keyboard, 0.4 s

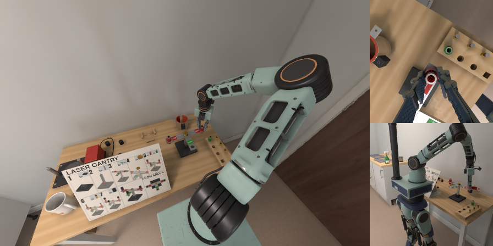R 114 601 553, 4 99 11, 92 1 -39, 27. Base. Camera 784, 0 71 70, 100 0 0

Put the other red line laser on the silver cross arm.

> z13
